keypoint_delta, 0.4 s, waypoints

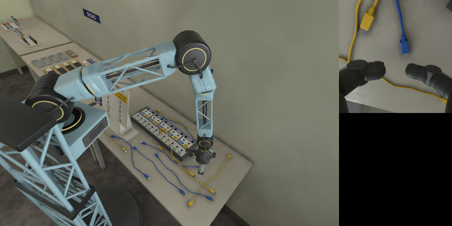R 260 993 599, 14 99 1, 28 -5 96, 27, tips 0 -26 158, 30 136 145, 0 24 160, -30 124 157. Base. Camera 1050, 4 69 73, 100 -6 0

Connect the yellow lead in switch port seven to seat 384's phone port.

R494479479458502505492503499t500500500i500489512m500501500r500500500 B500500500
